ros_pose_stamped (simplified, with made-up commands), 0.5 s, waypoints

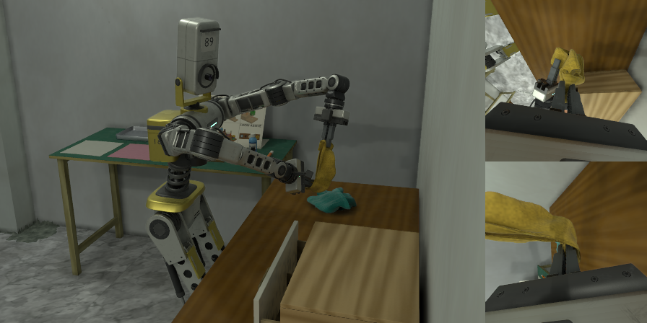R 496 -75 1002, 46 74 -49, 15 -61 -78, 4. L 540 -45 1144, -13 -31 -94, 93 -38 0, 7. Base. Camera 772 -1833 1679, -27 91 -32, 96 28 -2
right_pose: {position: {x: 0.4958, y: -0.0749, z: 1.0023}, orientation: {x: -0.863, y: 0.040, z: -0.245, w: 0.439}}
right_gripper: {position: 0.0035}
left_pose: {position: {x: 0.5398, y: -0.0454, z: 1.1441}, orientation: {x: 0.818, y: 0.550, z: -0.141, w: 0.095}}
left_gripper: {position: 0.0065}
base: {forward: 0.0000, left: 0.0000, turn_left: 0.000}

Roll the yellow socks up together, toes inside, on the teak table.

right_pose: {position: {x: 0.4962, y: -0.0754, z: 1.0014}, orientation: {x: -0.737, y: 0.451, z: -0.003, w: 0.504}}
right_gripper: {position: 0.0000}
left_pose: {position: {x: 0.5177, y: -0.0329, z: 1.1204}, orientation: {x: 0.853, y: 0.477, z: -0.185, w: 0.102}}
left_gripper: {position: 0.0049}
base: {forward: -0.0002, left: 0.0000, turn_left: 0.000}
